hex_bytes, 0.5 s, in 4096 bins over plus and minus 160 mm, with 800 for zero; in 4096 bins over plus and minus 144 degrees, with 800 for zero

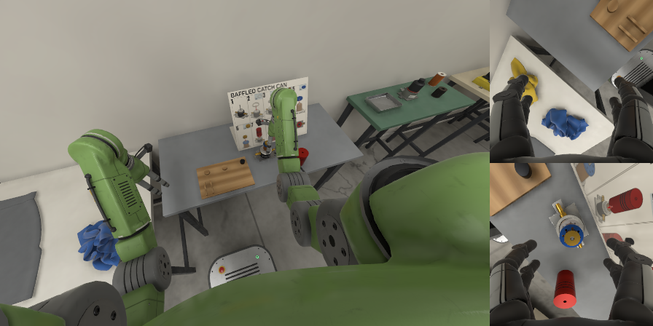R 136 635 522, 0 100 5, 16 -5 99, 107, tips 19 -61 147, 18 62 147, -18 62 147, -18 -63 147. L -359 550 289, -10 97 24, 81 22 -54, 126, tips 18 74 147, 18 -74 147, -18 -74 147, -18 74 147. Base. Head -17 57. Camera 746, 0 84 54, 100 0 0

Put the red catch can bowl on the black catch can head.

5BF7F06FC7297C85CA60B80087580580071C8088007188088008E18097FD8047FC800800800000800800800800800800800800800800800800800800800800800
